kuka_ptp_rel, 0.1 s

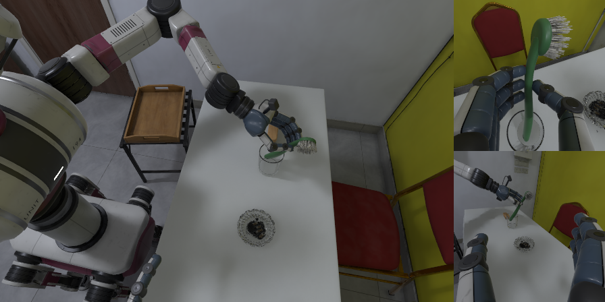R joints 142 78 47 127 28 -15 -41, 572 -166 262, 50 86 -7, 86 -48 19, 126, tips 0 -75 145, 23 74 147, 0 74 147, -23 74 147. L joints 128 58 64 112 -145 -37 154, 745 243 190, 86 -22 -46, -32 -93 -15, 8, tips 0 12 144, 23 -14 146, 0 -14 146, -23 -13 146. Torso joints 117. Camera 664 -192 742, -12 56 -82, 98 21 -1

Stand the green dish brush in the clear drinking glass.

R: PTP_REL {A1 -0.35, A2 -0.06, A3 0.15, A4 -0.08, A5 0.19, A6 -0.04, A7 -0.25}
L: PTP_REL {A1 -1.48, A2 0.13, A3 0.53, A4 -0.01, A5 -1.37, A6 0.05, A7 0.59}
L: GRIP(0.0)
